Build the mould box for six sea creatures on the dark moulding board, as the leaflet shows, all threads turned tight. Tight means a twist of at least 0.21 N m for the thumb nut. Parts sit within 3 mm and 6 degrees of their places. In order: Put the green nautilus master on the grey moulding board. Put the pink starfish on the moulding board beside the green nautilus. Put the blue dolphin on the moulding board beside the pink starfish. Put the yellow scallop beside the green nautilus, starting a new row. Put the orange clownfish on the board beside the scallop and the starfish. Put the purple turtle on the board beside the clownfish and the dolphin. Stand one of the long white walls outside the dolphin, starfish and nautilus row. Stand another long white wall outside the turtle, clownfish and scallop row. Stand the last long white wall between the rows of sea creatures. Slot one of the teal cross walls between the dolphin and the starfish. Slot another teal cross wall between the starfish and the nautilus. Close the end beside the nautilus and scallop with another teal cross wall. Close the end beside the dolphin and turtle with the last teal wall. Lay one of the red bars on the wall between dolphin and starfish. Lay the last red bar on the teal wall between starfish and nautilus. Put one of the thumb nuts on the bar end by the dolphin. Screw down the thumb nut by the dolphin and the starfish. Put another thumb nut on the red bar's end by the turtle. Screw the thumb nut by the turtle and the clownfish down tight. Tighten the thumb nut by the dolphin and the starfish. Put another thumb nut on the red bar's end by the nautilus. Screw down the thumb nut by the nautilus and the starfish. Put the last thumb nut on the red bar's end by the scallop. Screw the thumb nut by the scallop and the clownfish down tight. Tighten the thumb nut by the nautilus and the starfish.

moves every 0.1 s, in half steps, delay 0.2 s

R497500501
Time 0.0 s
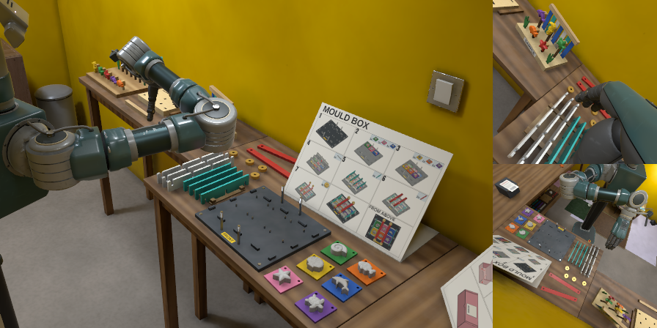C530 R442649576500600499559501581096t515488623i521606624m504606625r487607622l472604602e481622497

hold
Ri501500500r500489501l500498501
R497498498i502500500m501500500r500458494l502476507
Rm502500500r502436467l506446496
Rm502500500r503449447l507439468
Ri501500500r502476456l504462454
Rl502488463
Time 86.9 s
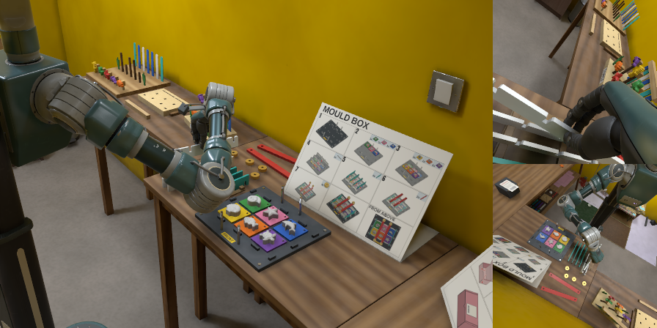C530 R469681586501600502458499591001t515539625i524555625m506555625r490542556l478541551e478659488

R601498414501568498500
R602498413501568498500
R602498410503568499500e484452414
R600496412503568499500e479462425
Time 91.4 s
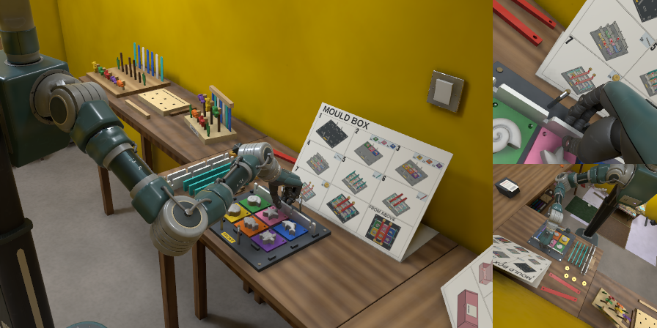C530 R528699535505600502580495560013t514533625i524561625m506561626r490542558l478541553e465655447

Rr500501503l500500502
Rt500498500r500500502l500500502
Rl501499502
hold
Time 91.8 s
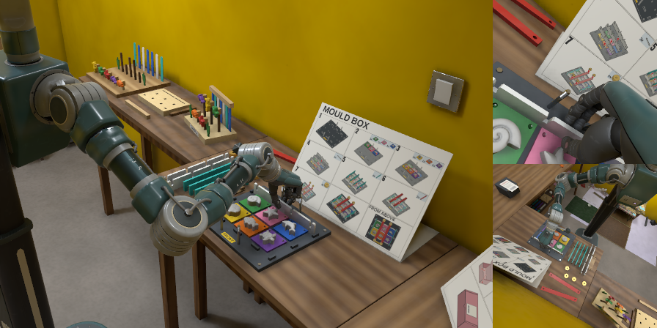C530 R528699535505600502579495560014t515532625i524561625m506562626r490541565l478540558e465655447

Rt500499500r500500501
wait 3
R498476499
R496452502500498500500
R484424513500490500500
R465418526499476502500
R439442550497458501500
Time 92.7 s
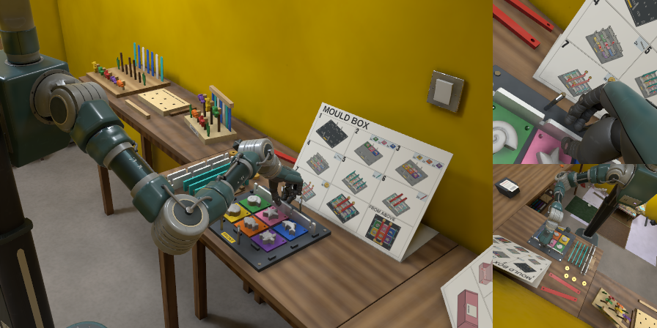C530 R528695535505600502579495561015t515531624i524561625m506562626r490540566l479539559e466653446

R416482568497442501500
R402508578499434502500
R401512580499430502500
R400514581499430502500
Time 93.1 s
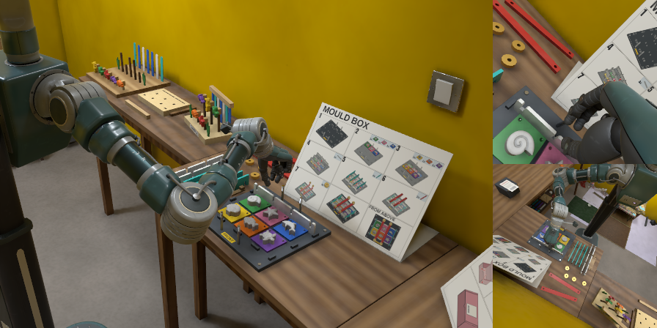C530 R517684544505600501561496579015t515531624i524561625m506562626r490540566l479539559e471646447

R400514581499430502500
R400512581501430503500
R400512581501430503500
R400512581499432502500
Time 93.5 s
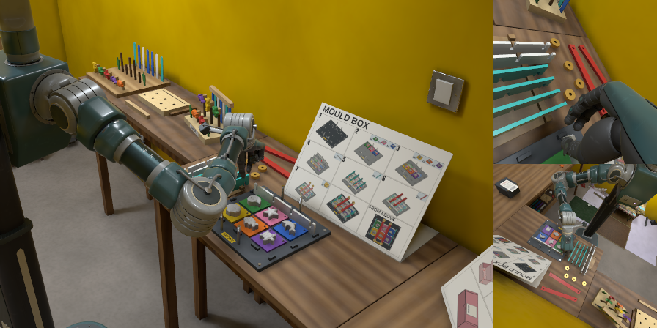C530 R498687560503600501519498598015t515531624i524561625m506562626r490540566l479539559e475649456

R398512580499432502500
R402512578499432502500
R405512573501434503500
R422514560501446503500
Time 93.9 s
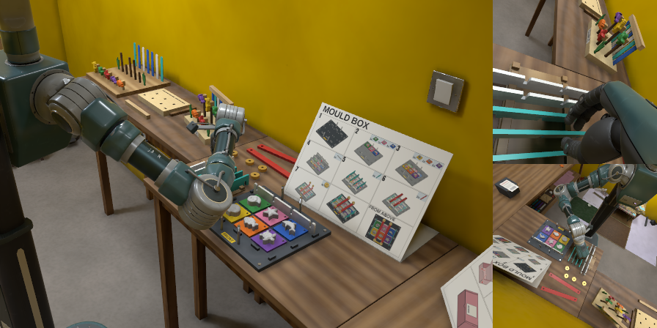C530 R479690576502600501472499596015t515531624i524561625m506562626r490540566l479539559e477658474

R444518542502462501500
R471518521500480500500
R488514506
hold
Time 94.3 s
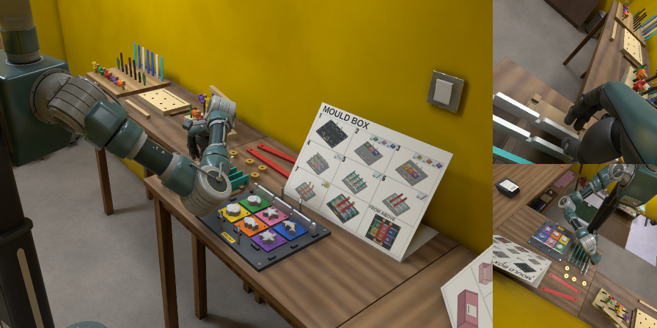C530 R464693589500600502438499579015t515531624i524561625m506562626r490540566l479539559e476663492

hold
hold
hold
Re516482494
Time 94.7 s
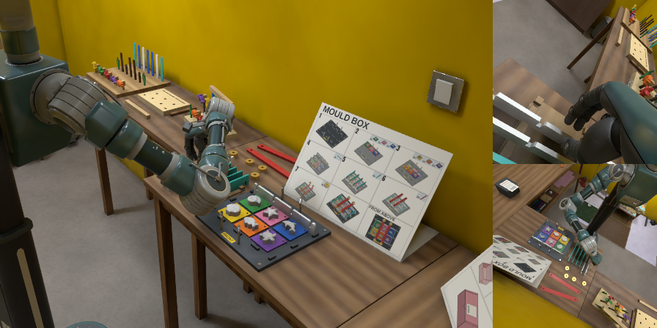C530 R463695590500600501436499577015t515531624i524561625m506562626r490540566l479539559e475664494

Re531458490
R498500499e541442490
Re538438490
Re536440493
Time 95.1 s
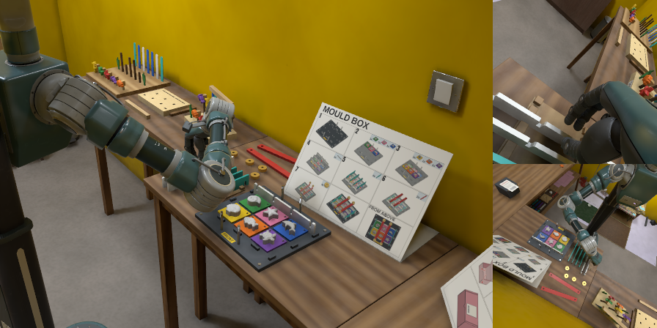C530 R463695590500600501436499577015t515531624i524561625m506562626r490540566l479539559e478660493

R498498499e531440497
Re527444499
Re525444503
Re522446503
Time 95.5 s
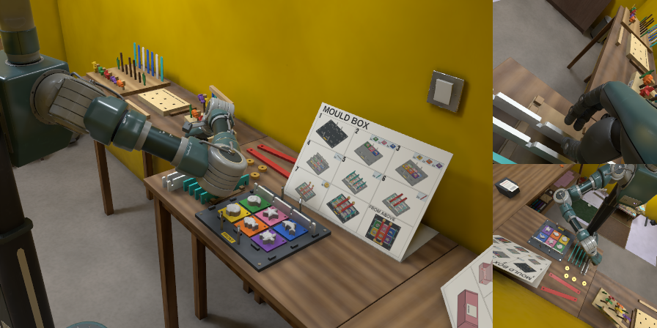C530 R463695590500600501436499577015t515531624i524561625m506562626r490540566l479539559e485648492

Re520446506
Re517446507
Re515448510
R498498499e513446509
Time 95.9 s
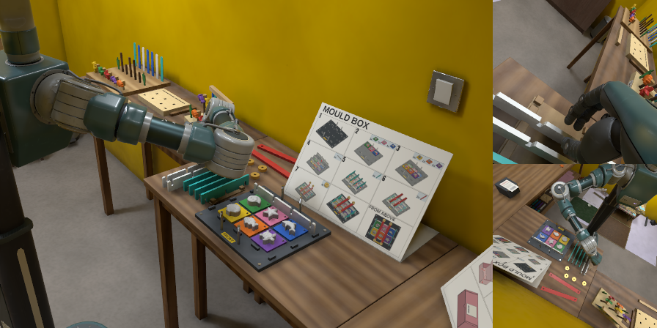C530 R463695590500600502436499577015t515531624i524561625m506562626r490540566l479539559e490637493

Re511448512
R498500499e508454513
R497500498e504472508
hold
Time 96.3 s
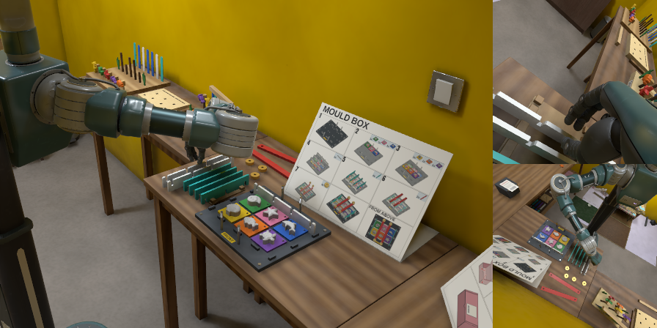C530 R463695590500600502436498577015t515531624i524561625m506562626r490540566l479539559e492626495

hold
hold
R496514502
R496528502
R496530502
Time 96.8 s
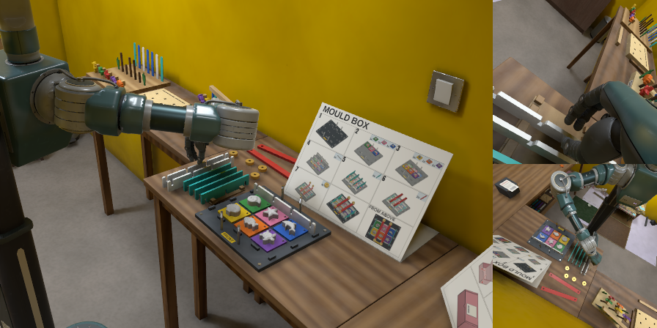C530 R463695590500600502436498577015t515531624i524561625m506562626r490540566l479539559e493623496

R497520501
hold
hold
hold
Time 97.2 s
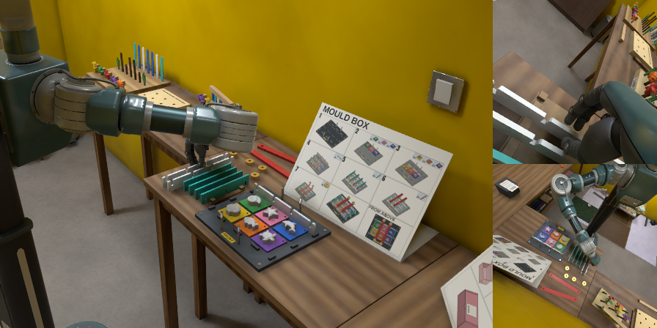C530 R462700590500600502436498577015t515531624i524561625m506562626r490540566l479539559e492625497

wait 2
Rt500505500i500495500m500495500
hold
Rt500505500i500495500m500494500
Rt500505500i500494500m500494500
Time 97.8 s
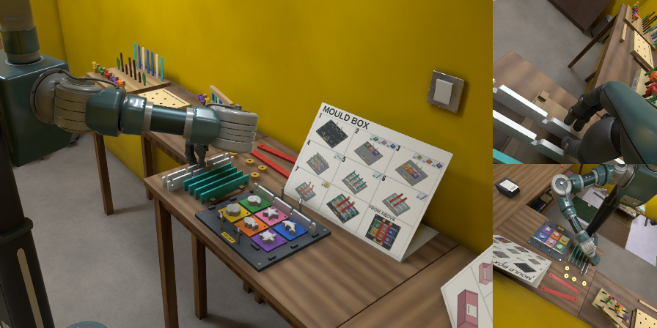C530 R462701590500600502436498577011t515533624i524559626m506559626r490540566l479539559e492625497

Rt500504500i500494500m500494500
Rt500501499i500498499m500499499
Rt501507497i499498498m500498497r500500499l500500499
Rt501513495i498496497m500496496r500500497l500500497
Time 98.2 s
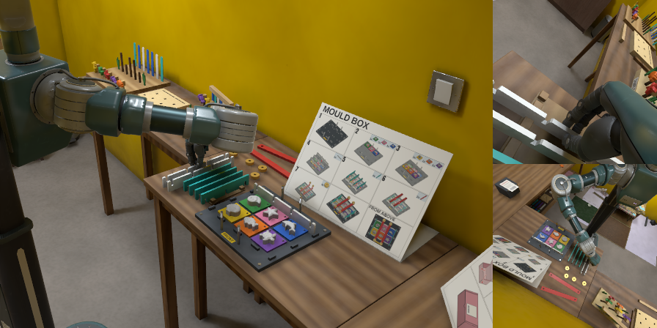C530 R462700590500600502436498577003t515536625i524554626m506554627r490540566l479539559e492625497

Rt501515495i498494498m500494497
Rr500500497
Ri499493498r500500497l501501497
Rm499493497
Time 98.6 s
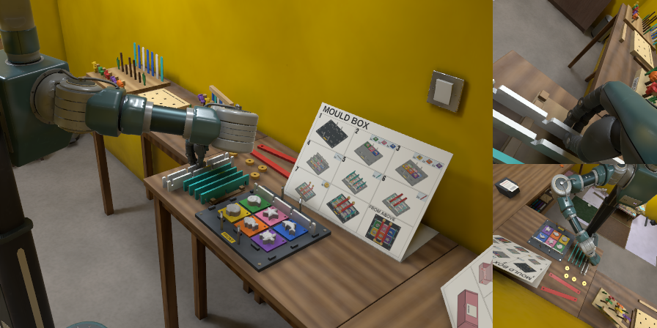C530 R462701590500600502436498577001t515538624i524555625m507555625r490540563l479539557e492625497

Rr500500497
Rr500500497l500500498
hold
R498496499r500501497l500500498
R498484499
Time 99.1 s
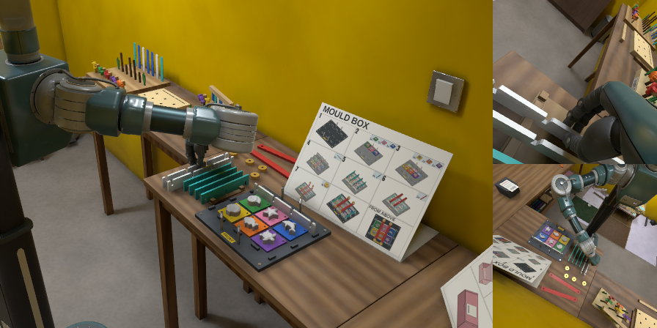C530 R462701590500600502436498577001t515538624i524554626m507554625r490540560l479540554e492625497

R498464499
R498436499r499501499l500501499
R502418490498506499500e506462477
R520432453498528499500e505458430
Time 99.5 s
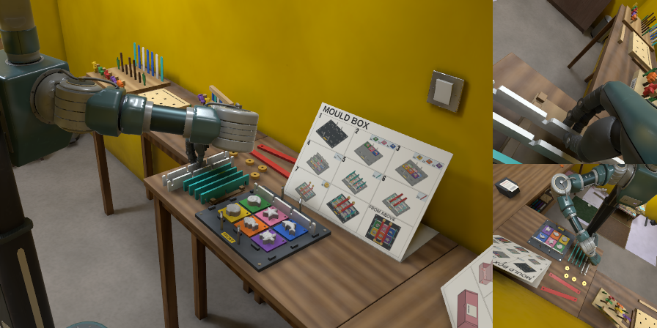C530 R462698590500600502436498577001t515538624i524554626m507554625r490541557l479540552e493624496

R537466411500552500500t502513495r500501499l500501500e497462378
R549494383501568498500e483478349
R552502380501572498500e469486352
R551506382500572500500e456490360
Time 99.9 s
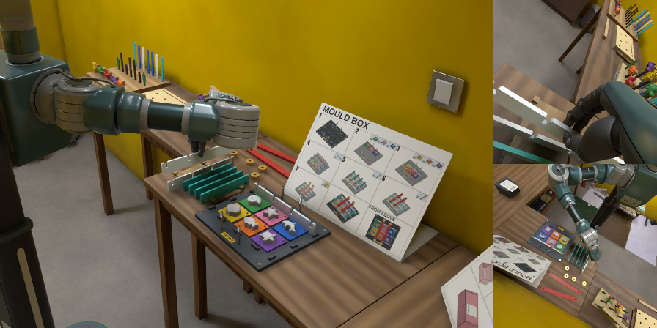C530 R466686581500600501450499587001t515538624i524554626m507554625r490542556l478541551e493617483

R549508383502572501500
R551508382500572500500
R553506381500572500500
R553506381500572500500
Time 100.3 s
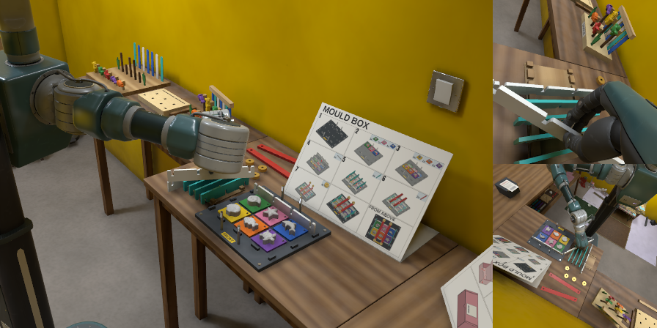C530 R477687557501600502498498600001t515538624i524554626m507554625r490542556l478542551e485614455

R553506381501572498500e425482409
R552506383501572498500e423488417
R550506386503570499500e423496429
R542512405502558501500
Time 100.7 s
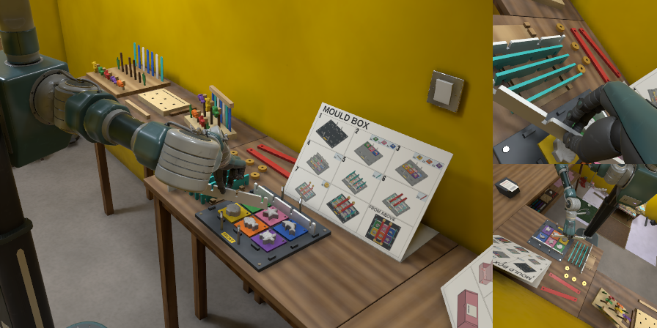C530 R488688533502600502545497589001t515538624i524554626m507554625r490542556l478542551e470610434

R529518430500542500500
R517518465498522499500
R505514489
hold
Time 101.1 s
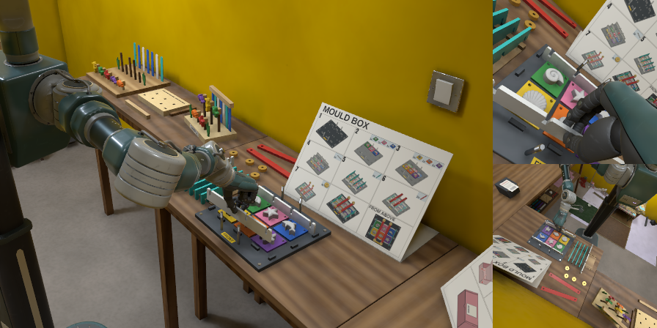C530 R497691513502600503577496564001t516538624i524554626m507554625r490542556l478542551e458609423

R498502503
R497500501500500500500
hold
hold
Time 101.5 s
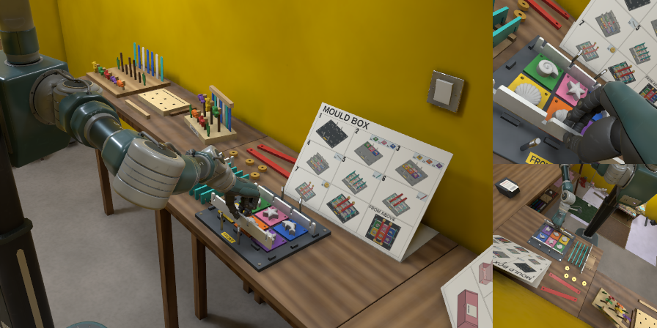C530 R498693512502600502579497561001t516538624i524554626m507554625r490542556l478542551e458610423

R499508502502500497500
R497516501505500496500
R497518501505500496500
R497510501
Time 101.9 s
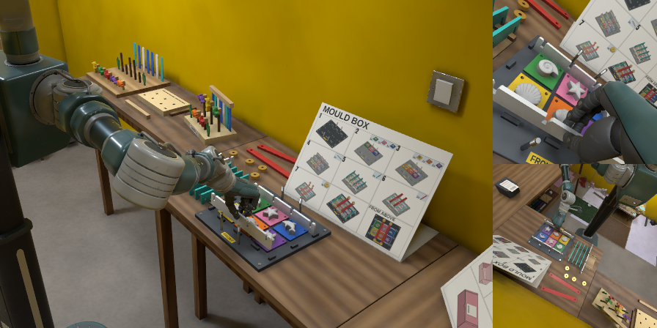C530 R498693512503600503579496561001t516538624i524554626m507554625r490542556l478542551e458610423

hold
hold
hold
R500504500501500498500
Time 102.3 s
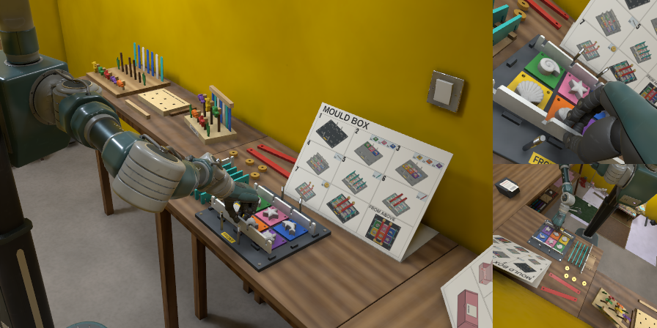C530 R497696512504600505579493561001t516538624i524554626m507554625r490542556l478542551e458611423

R500506500
R497508501
R497508501
R497510501
R499508502
